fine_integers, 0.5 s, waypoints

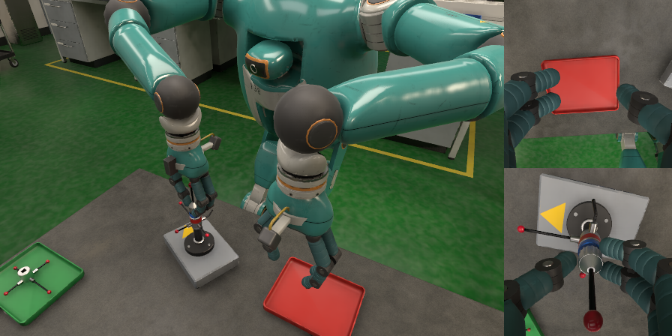R 500 55 155, 0 0 -100, 4 100 0, 18, tips 0 -18 145, 12 17 146, -12 17 146. L 546 318 216, 1 0 -100, 0 -100 0, 47, tips 0 33 146, 12 -31 147, -12 -31 147. Base. Camera 826 458 613, -64 -49 -59, -61 80 -1
49987,5530,15530,615,31376,56,1837,0,-1828,14528,1152,1750,14642,-1151,1687,14629,54580,31798,21640,-31374,-9,-93,4732,0,3312,14587,1152,-3130,14672,-1151,-3130,14672,0,0,0

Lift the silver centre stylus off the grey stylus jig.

50217,5679,15661,-14447,27877,89,1044,0,-1269,14457,1151,1275,14572,-1151,1273,14561,54581,31770,21660,-31374,-9,-93,4812,0,3325,14592,1152,-3211,14681,-1152,-3211,14681,-9,5,1
